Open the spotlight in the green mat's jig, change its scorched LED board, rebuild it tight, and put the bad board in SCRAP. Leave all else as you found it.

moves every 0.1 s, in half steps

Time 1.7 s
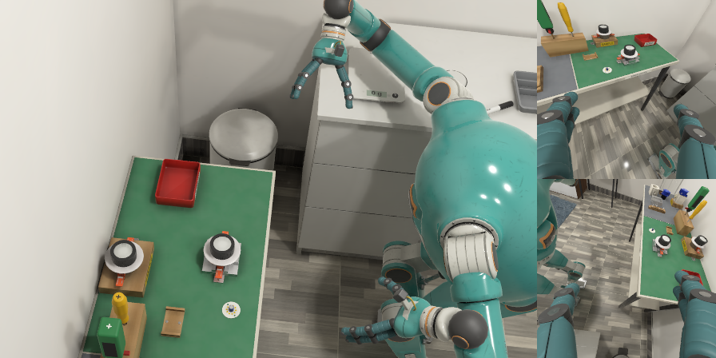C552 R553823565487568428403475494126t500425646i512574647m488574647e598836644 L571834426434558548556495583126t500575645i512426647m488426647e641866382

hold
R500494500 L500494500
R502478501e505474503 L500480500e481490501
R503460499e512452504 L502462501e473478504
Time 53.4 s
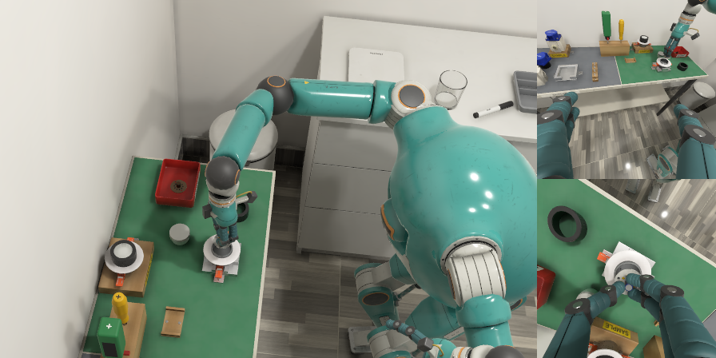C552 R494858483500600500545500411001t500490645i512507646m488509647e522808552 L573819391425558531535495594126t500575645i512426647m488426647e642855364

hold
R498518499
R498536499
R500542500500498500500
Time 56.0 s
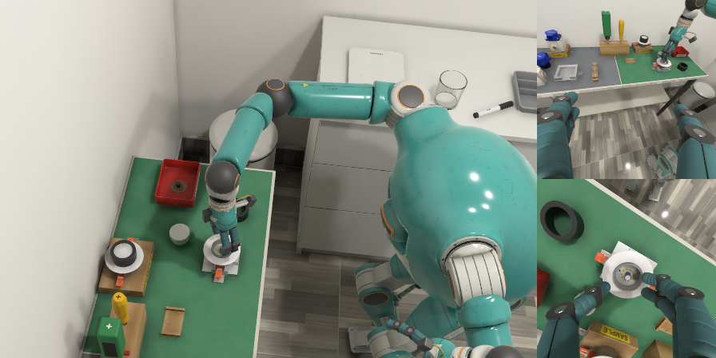C552 R493861483500600500546500411048t500466646i512532647m488531647e522810552 L573819391425558531535495594126t500575645i512426647m488426647e642855364

R500482500
hold
Ri500502500
hold
hold
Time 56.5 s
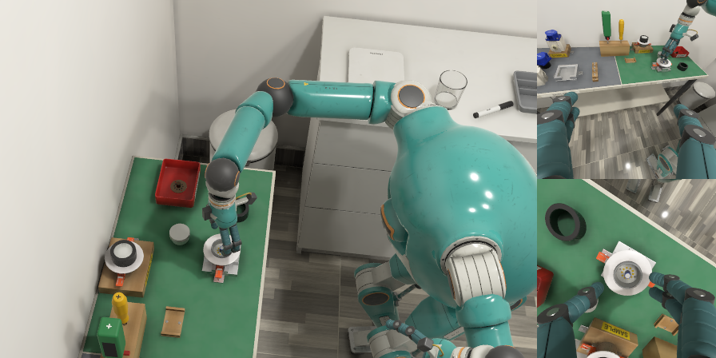C552 R493859483500600500545500411062t500460645i512539646m488539647e522809552 L573819391425558531535495594126t500575645i512426647m488426647e642855364

R478500511500492500500
R453500525500480500500
R427500539499462502500
R414502543499448502500e501490494
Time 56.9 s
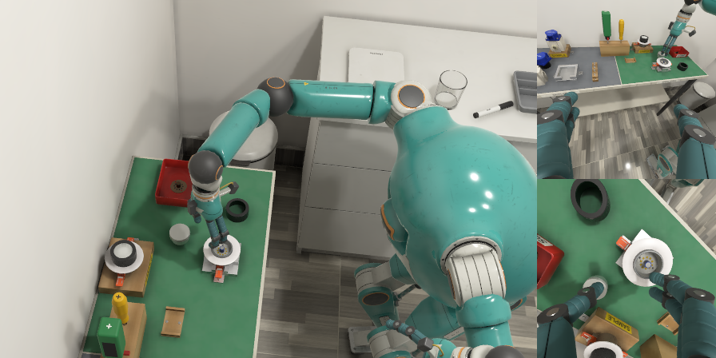C552 R482859489500600500563500422062t500460645i512539646m488539647e522809552 L573819391425558531535495594126t500575645i512426647m488426647e642855364

R409506544499444502500
R417514542499446502500
R444536529502460501500
R473548513502474501500
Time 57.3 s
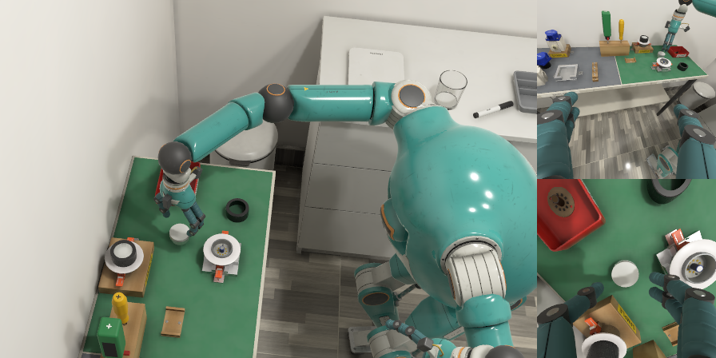C552 R467864497501600500585500447062t500460645i512539646m488539647e522809547 L573819391425558531535495594126t500575645i512426647m488426647e642855364

R494536503
hold
R500500500499500502500
hold
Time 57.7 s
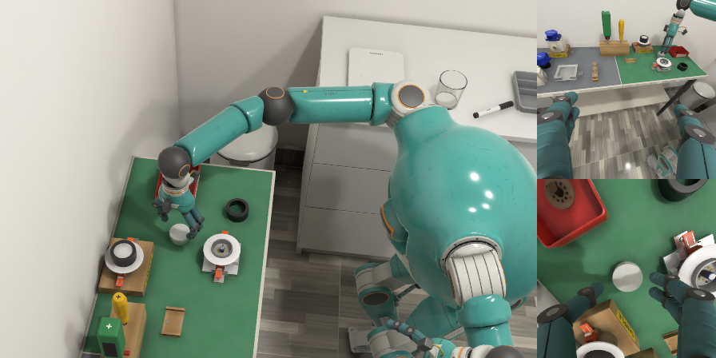C552 R466867497500600500587500450062t500460645i512539646m488539647e522811547 L573819391425558531535495594126t500575645i512426647m488426647e642855364

hold
R500516500
R502530501
R503538499
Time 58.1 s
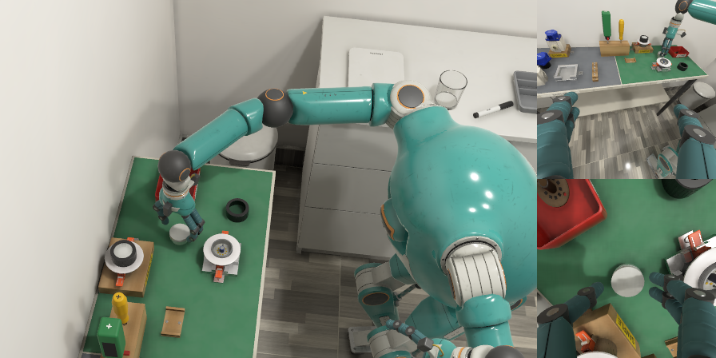C552 R467871497500600500587500450062t500460645i512539646m488539647e522813547 L573819391425558531535495594126t500575645i512426647m488426647e642855364

R501534498
R500526500
R498516499
hold
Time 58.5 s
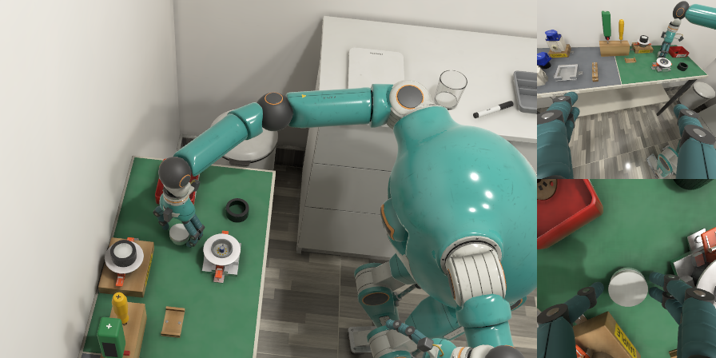C552 R467876497500600500587500450062t500460645i512539646m488539647e522816547 L573819391425558531535495594126t500575645i512426647m488426647e642855364

R500502500
Rt500504500i500496500m500496500
Rt500512500i500488500m500488500
Rt500512500i500488500m500488500
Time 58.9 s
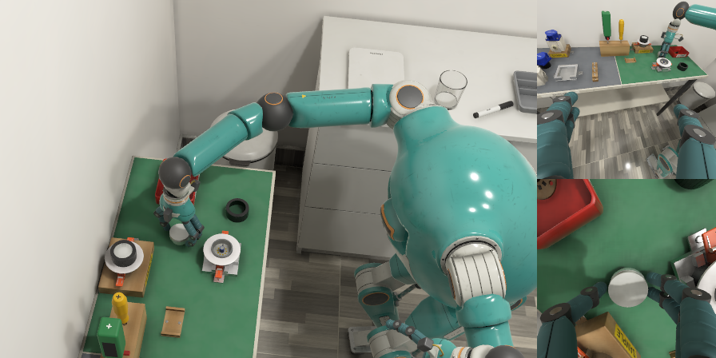C552 R467876497500600500587500450048t500467646i512532647m488532647e522816547 L573819391425558531535495594126t500575645i512426647m488426647e642855364

Rt500501500i500499500m500499500
Rt500503499i500498499m500498499
Rt500507498i500495499m500495499
Rt500508498
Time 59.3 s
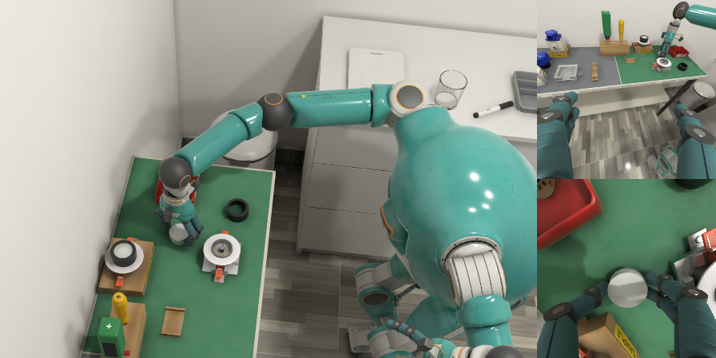C552 R467876497500600500587500450044t500469645i512530646m488530647e522816547 L573819391425558531535495594126t500575645i512426647m488426647e642855364

Rt500508499i500494499m500494499
Ri500494499m500494499
hold
hold
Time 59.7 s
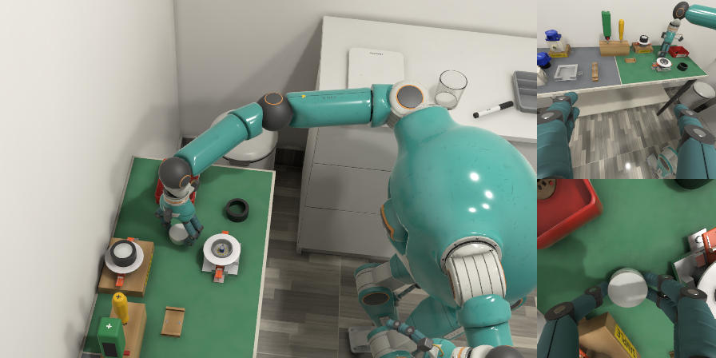C552 R467876497500600500587500450044t500469645i512530646m488530647e522816547 L573819391425558531535495594126t500575645i512426647m488426647e642855364

R500492500
R500480500
R500456500
R504436497500498500500
